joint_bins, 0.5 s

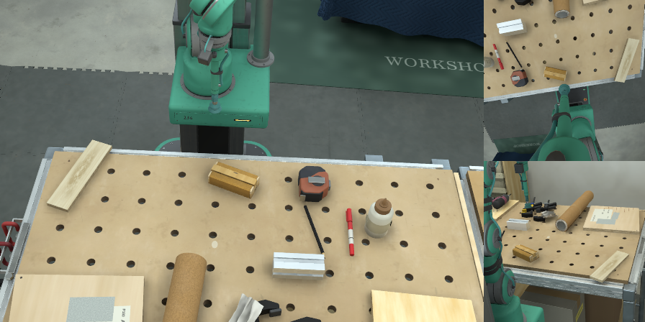R joints -7 -6 11 88 -33 105 -27, 475 49 266, 0 0 -100, 0 -100 0, 40. Torso joints 503. Camera 1576 117 1339, -66 0 -75, -3 100 3

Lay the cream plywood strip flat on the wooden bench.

175 124 139 143 142 97 95 255 128
